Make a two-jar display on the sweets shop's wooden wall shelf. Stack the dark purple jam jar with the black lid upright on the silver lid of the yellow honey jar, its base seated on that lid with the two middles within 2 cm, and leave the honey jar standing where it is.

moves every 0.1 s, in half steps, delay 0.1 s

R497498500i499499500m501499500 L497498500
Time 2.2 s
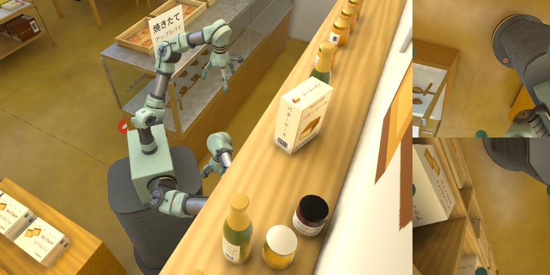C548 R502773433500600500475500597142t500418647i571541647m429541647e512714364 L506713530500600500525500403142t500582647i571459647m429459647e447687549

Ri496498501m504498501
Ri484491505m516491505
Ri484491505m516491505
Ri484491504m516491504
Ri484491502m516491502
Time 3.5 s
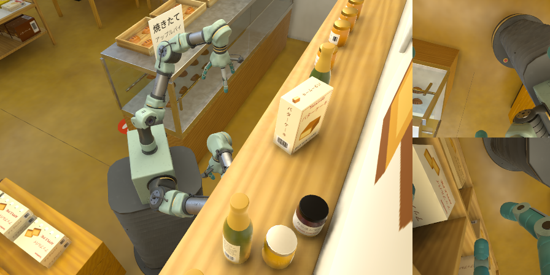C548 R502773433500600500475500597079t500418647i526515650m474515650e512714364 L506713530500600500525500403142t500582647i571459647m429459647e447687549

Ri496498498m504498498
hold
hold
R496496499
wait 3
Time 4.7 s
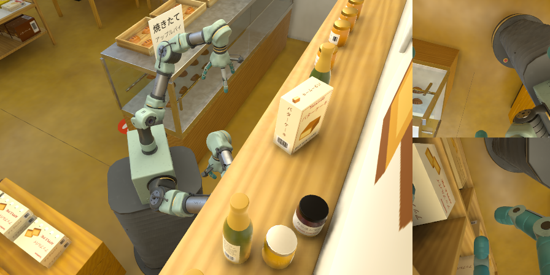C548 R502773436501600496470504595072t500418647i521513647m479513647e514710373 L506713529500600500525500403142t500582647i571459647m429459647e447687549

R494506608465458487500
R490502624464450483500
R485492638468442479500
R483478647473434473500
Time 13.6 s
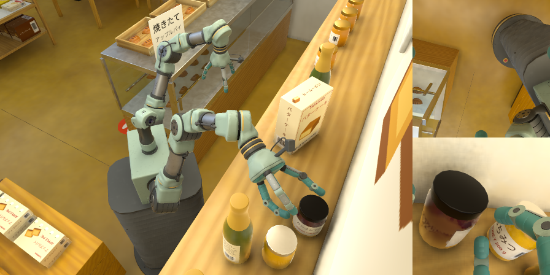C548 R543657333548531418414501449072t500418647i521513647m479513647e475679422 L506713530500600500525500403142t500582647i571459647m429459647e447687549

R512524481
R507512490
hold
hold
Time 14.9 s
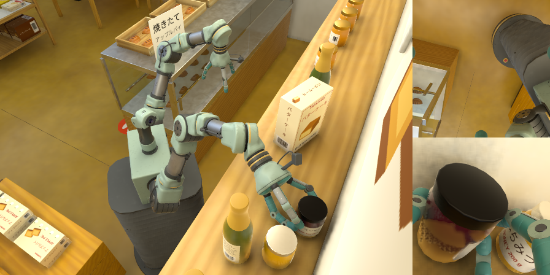C548 R547662329548531418414500449055t500436649i517513648m484513648e477679422 L506713530500600500525500403142t500582647i571459647m429459647e447687549

Rt500527500i493484494m505484495
Rt500528499i493482493m507483493
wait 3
R496492499e500494497
R496486499e500488497 Le508498512
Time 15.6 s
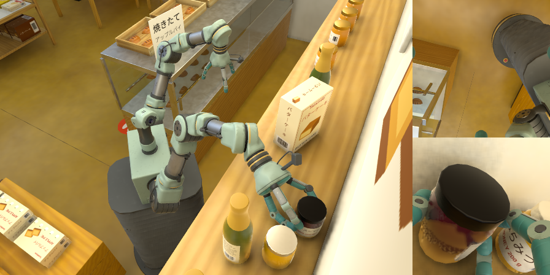C548 R547662329548531418414500449053t500437649i516513648m485513648e476679422 L506713530500600500525500403142t500582647i571459647m429459647e447687549

R496478499e503480497 L497500497e508494521
R496468499e506472500 Le510492528
R497460500e506466500 Le509488532
R497452503e506460500 Le510486536
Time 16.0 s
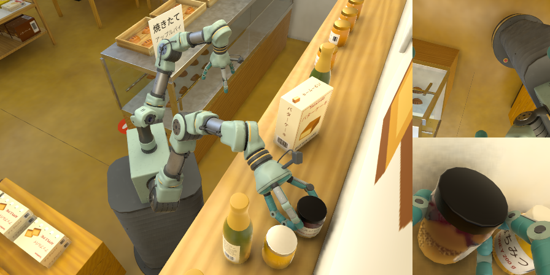C548 R546659329548531418414500450051t500437649i513513647m485513647e476675421 L506713529500600500525500403142t500582647i571459647m429459647e448686553

R496448502e506454500 Le512484538
R496444502e504450501 Le513482539
R494442500e504446501 Le515480540
R497440500e506444500 Le515480540
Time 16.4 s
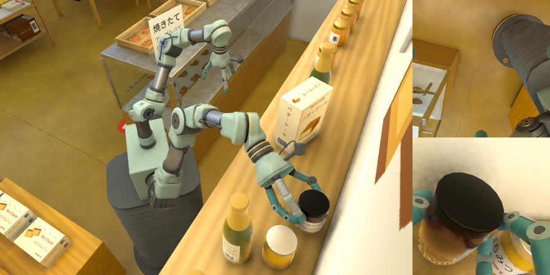C548 R547651329548531418414500449051t500437649i513513647m486513647e476667421 L506713529500600500525500403142t500582647i571459647m429459647e449683559

R497438500e506444500 Le515480538
R497438500e506444500 Le514480535
R496440499e506444500 Le514480532
R496442499e504444501 L497498500e514480532
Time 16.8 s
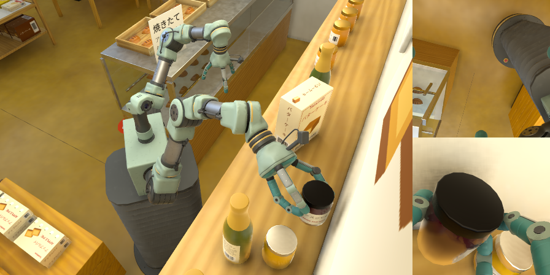C548 R547642329548531418414500449051t500437649i513513647m486513647e476658421 L506713529500600500525500403142t500582647i571459647m429459647e451679565

R494444500e504448501 Le513480528
R494448500e504452501 Le513482525
R496454502e504460501 Le509484519
R496462499e506466500 L497496500e511486515
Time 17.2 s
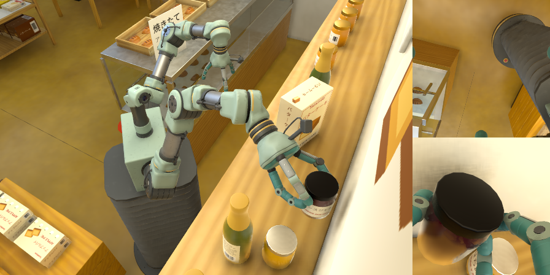C548 R546634329548531418414500449051t500437649i513513647m486513647e476650421 L506713530500600500525500403142t500582647i571459647m429459647e452676569

R497470500e506474500 Le509490511
R496478499e506482500
hold
hold
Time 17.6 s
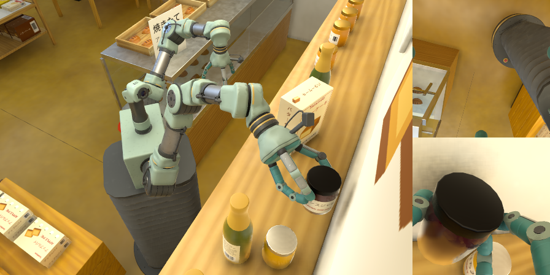C548 R547630329548531418414500449051t500437649i513513647m486513647e476646421 L506713530500600500525500403142t500582647i571459647m429459647e453675571

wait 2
R492502503501506499500
R485510508501514499500
R484520512501524499500
R484526515501532499500
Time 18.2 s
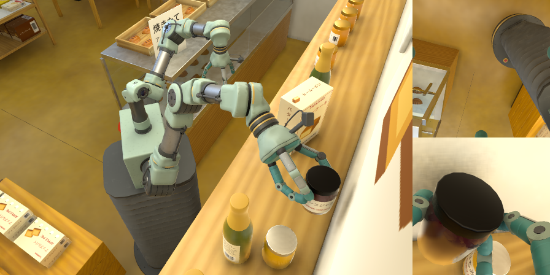C548 R545631329545532416412501453051t500437649i513513647m486513647e478648424 L506713529500600500525500403142t500582647i571459647m429459647e453675571

R488524516501538499500 L497498500
R489516512501542499500
R480496501500544500500
R464478486500544500500
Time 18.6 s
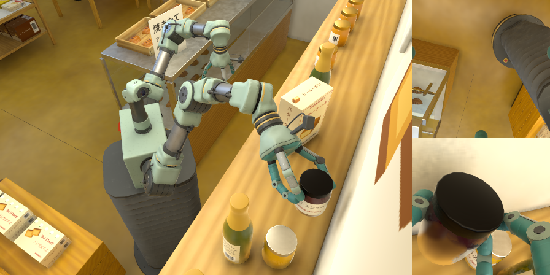C548 R543635332528532409404501471051t500437649i513513647m486513647e488654429 L507713530500600500525500403142t500582647i571459647m429459647e453675571

R444468460500544500500
R430468437501544499500
R429478427501540499500
R436488428503536500500
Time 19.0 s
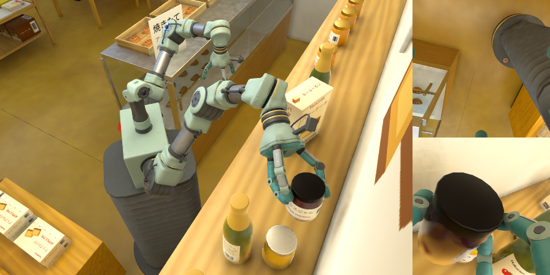C548 R535631326505532405400501495051t500437649i513513647m486513647e495655420 L506713530500600500525500403142t500582647i571459647m429459647e453675571

R452496443501528501500
R464500459500520500500
R478500477
R485498492499506499500
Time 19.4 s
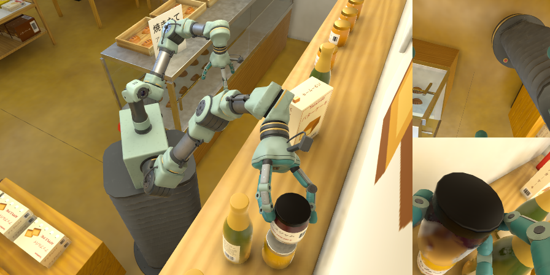C548 R528631316491533406400501510051t500437649i513513647m486513647e498656413 L506713529500600500525500403142t500582647i571459647m429459647e453675571

R490496499
hold
hold
hold
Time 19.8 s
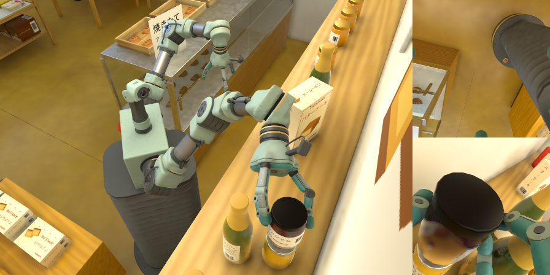C548 R526631316490533406401501511051t500437649i513513647m486513647e498656413 L506713530500600500525500403142t500582647i571459647m429459647e453675571

hold
R499510499497500503500
R500524500496500507500
R500532500
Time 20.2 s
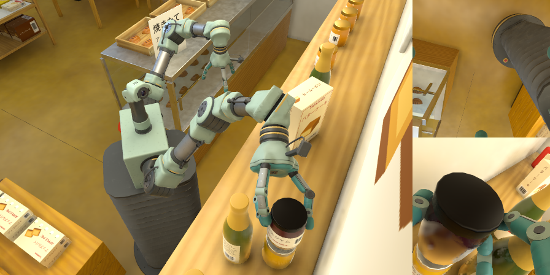C548 R527633315489532406401500512051t500437649i513513647m486513647e499657414 L506713529500600500525500403142t500582647i571459647m429459647e453675571

R500532503
R497524503
R496516502
R494508500
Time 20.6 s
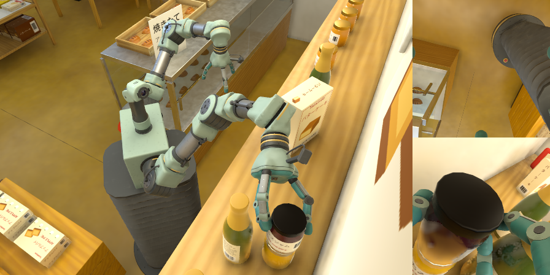C548 R527637316488531406401498511051t500437649i513513647m486513647e500659418 L507713530500600500525500403142t500582647i571459647m429459647e453675571

hold
R496500499500500500500
R497500500
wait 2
Rt500490499i507504499m493504499
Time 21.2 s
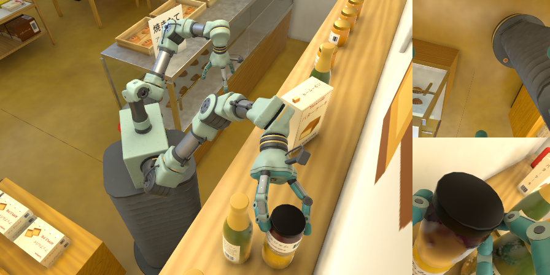C548 R527638316488531405401498511051t500437649i513513647m486513647e500659419 L506713530500600500525500403142t500582647i571459647m429459647e453675571

Rt500497501
Rt500499502i506504499m493503499
R499500499t500498501i508504499m492505499
Rt500494500i508504501m493504501
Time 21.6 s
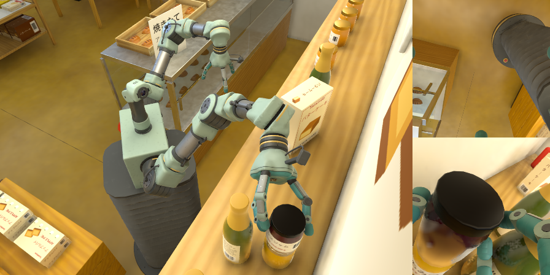C548 R527638316488531405401498511062t500434650i519517646m480516645e500659419 L506713530500600500525500403142t500582647i571459647m429459647e453675571

Rt500491499i506502502m495502502
Rt500491498i504499501m497499501
Rt500491498i502497500m498497501
Rt500492498
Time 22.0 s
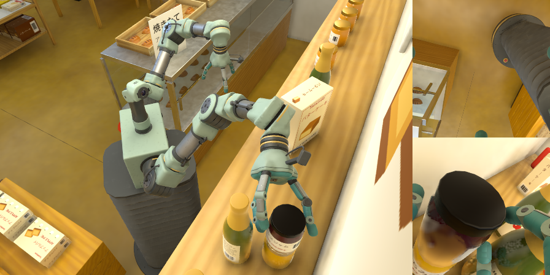C548 R527638316488531405401498511078t500423648i526518647m473518646e500659419 L506713530500600500525500403142t500582647i571459647m429459647e453675571

Rt500493498
Rt500495498i501499500m500499500
hold
hold
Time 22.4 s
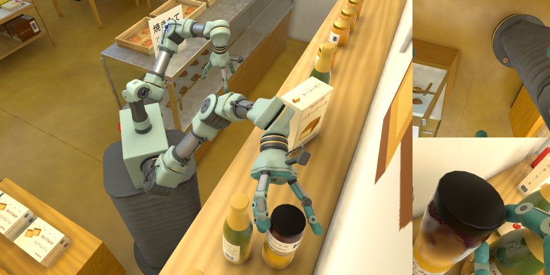C548 R527638316488531405401498511084t500414645i527516647m472516647e500659419 L506713530500600500525500403142t500582647i571459647m429459647e453675571

hold
Re521516500
Re537530498
Re549540493
Re552546490
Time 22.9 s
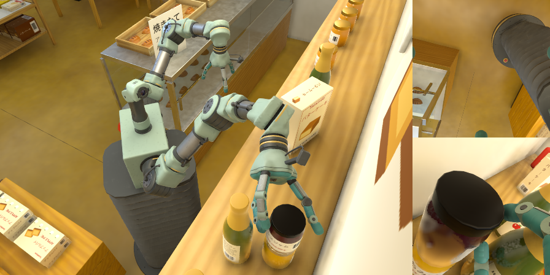C548 R527638316488531406401498511084t500414645i528516647m472516647e504662419 L506713530500600500525500403142t500582647i571459647m429459647e453675571

Re552546485
Re550546481
Re548546474
R496498499e547548469
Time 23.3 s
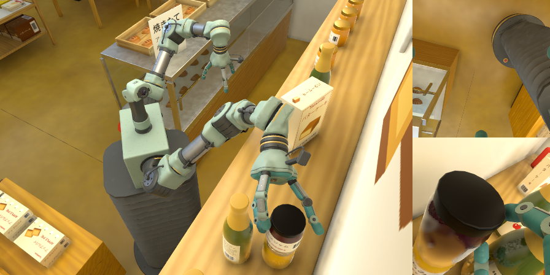C548 R527638316488531406401498511084t500414645i528516647m472516647e511669416 L506713530500600500525500403142t500582647i571459647m429459647e453675571

Re546548464
Re543548461
R500500497
hold
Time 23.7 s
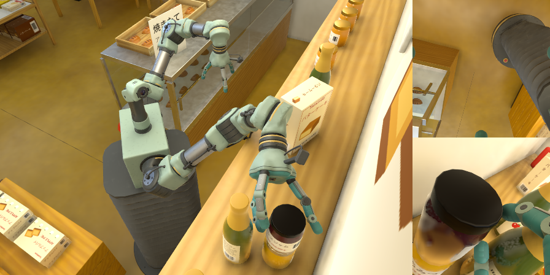C548 R527638316488531406401498511084t500414645i528516647m472516647e514671414 L506713530500600500525500403142t500582647i571459647m429459647e453675571

hold
hold
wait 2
Re488488508
Re474474517
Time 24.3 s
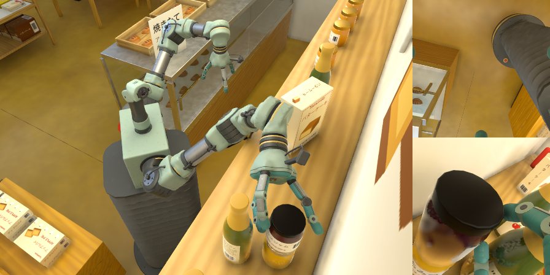C548 R527638316488531406401498512084t500414645i528516647m472516647e513671415 L506713530500600500525500403142t500582647i571459647m429459647e453675571

Re461462522
Re456458519
Re454460515
Re452460511
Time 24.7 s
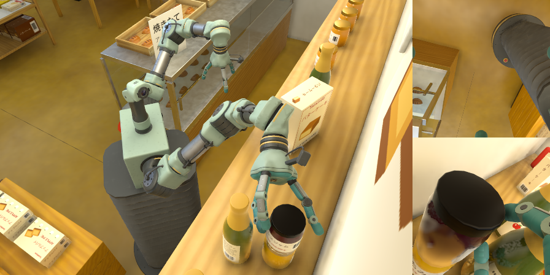C548 R527638316488531406401498512084t500414645i528516647m472516647e506664418 L506713530500600500525500403142t500582647i571459647m429459647e453675571

Re454460506
Re453462501
Re453462498
R496498499501500499500e453464492
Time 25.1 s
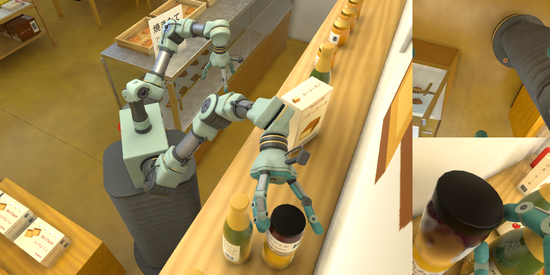C548 R527638316488531406401498512084t500414645i528516647m472516647e499658419 L506713530500600500525500403142t500582647i571459647m429459647e453675571

R496498499e453464487
Re453466484
Re454470480
hold
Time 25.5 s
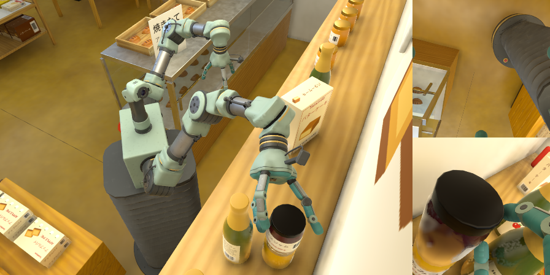C548 R527638316488531406401498512084t500414645i528516647m472516647e490652417 L506713530500600500525500403142t500582647i571459647m429459647e453675571

hold
R499498499
hold
hold
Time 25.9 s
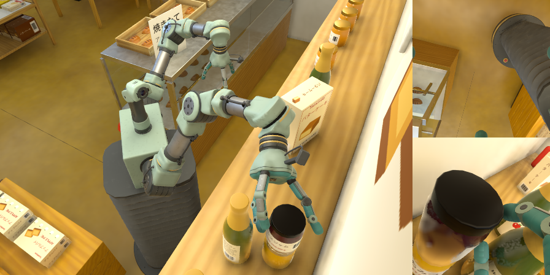C548 R527638316488531406401498512084t500414645i528516647m472516647e488651415 L506713530500600500525500403142t500582647i571459647m429459647e453675571

hold
R496498502
R495494514
R494488530
R494480554e490502532
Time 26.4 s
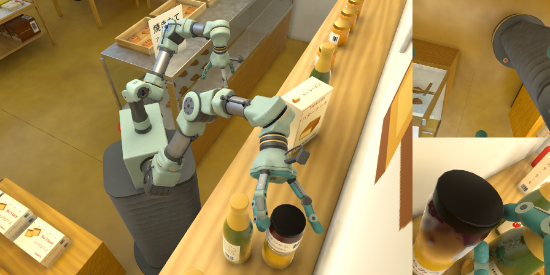C548 R527638318488531406401498512084t500414645i528516647m472516647e488651417 L506713529500600500525500403142t500582647i571459647m429459647e453675571

R491474573
R488472576
R485476564
R486484542
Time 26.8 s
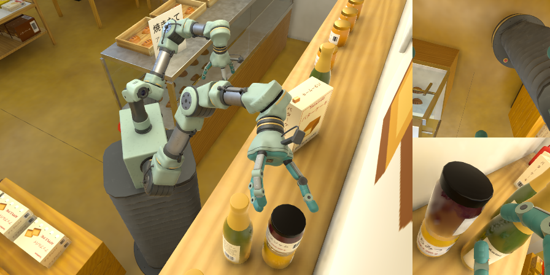C548 R526634329489531406401498511084t500414645i528516647m472516647e485651423 L506713530500600500525500403142t500582647i571459647m429459647e453675571

hold
R494498503500500500500
R497500497
hold
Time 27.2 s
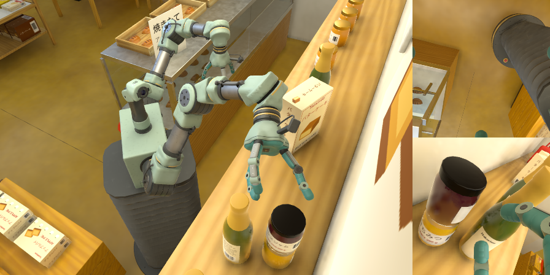C548 R525633331489531406401498511084t500414645i528516647m472516647e485651425 L506713530500600500525500403142t500582647i571459647m429459647e453675571

hold
R498484514
R501468531
R504448552
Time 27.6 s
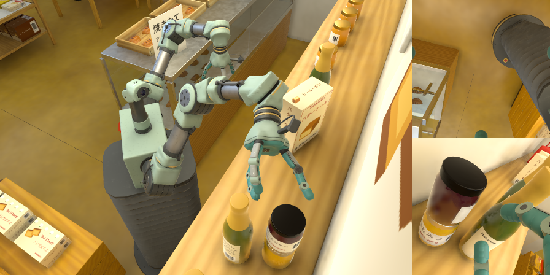C548 R525631333489531406401498511084t500414645i528516647m472516647e485651425 L506713530500600500525500403142t500582647i571459647m429459647e453675571

R504438563
R504440563
R504450552
R500468533
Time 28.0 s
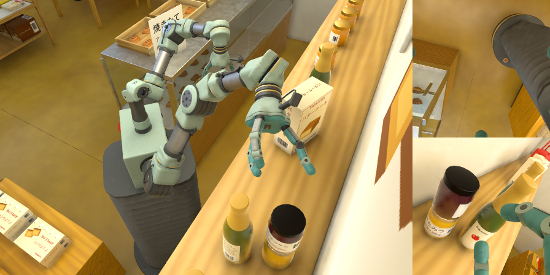C548 R526622343489531406401498511084t500414645i528516647m472516647e487652423 L506713530500600500525500403142t500582647i571459647m429459647e453675571

hold
hold
hold
hold
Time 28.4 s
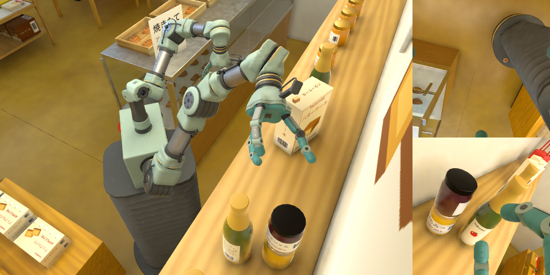C548 R526620345489531406401498511084t500414645i528516647m472516647e488652422 L506713530500600500525500403142t500582647i571459647m429459647e453675571

hold
hold
hold
hold
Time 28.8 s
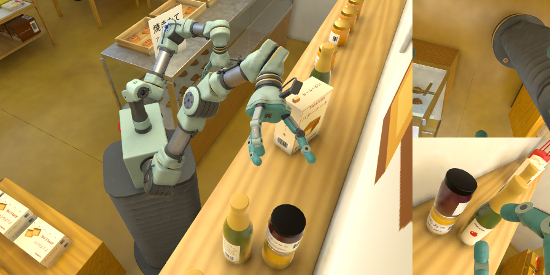C548 R526620345489531406401498511084t500414645i528516647m472516647e488652422 L506713530500600500525500403142t500582647i571459647m429459647e453675571

hold
hold
hold
hold
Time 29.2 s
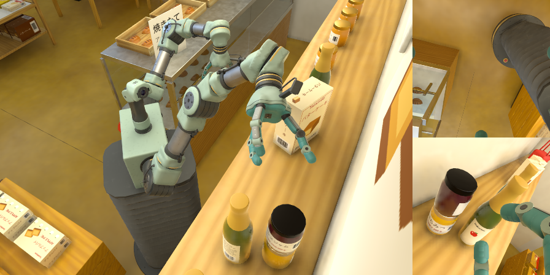C548 R526620345489531406401498511084t500414645i528516647m472516647e488652422 L506713530500600500525500403142t500582647i571459647m429459647e453675571

done
